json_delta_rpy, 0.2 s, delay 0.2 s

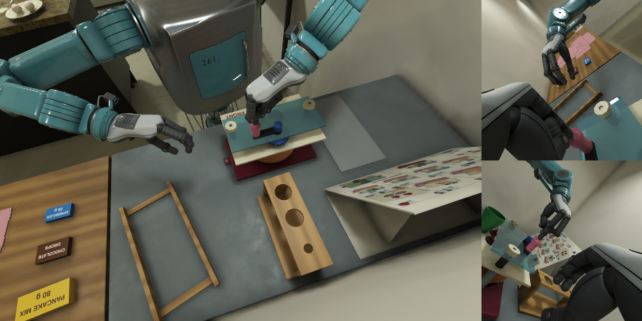R 423 -251 202, 33 38 -86, 56 66 50, 36, tips 15 21 125, 24 72 126, 6 72 125. L 469 -70 220, 1 -20 -98, 0 98 -20, 0, tips 21 -44 80, 17 -50 125, 6 -44 75. Base. Camera 741 -244 603, -46 20 -87, 52 85 -8

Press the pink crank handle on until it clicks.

{"left": {"position": {"x": 0.0, "y": -2.9, "z": 8.2}, "index": {"index_x": 0.4, "index_y": 1.2, "index_z": -0.8}}}
